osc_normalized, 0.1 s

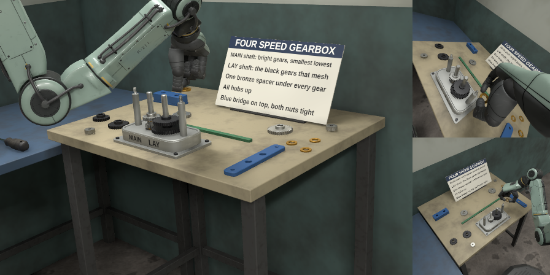R 505 -107 156, -7 11 -99, 87 50 0, 9, tips 22 36 129, 24 74 131, 8 54 76, -13 52 68. Base. Camera -426 -1104 494, 67 67 -32, 69 -72 -6

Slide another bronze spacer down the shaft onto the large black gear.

[0.013, 0.127, 0.014, 0.000, 0.000, 0.000, 1.00, 0.000, 0.000, 0.000, 0.000, 0.000, 0.000, 0.000, 0.000, 0.000, 0.000, 0.000, 0.000, 0.000, 0.000, 0.000]
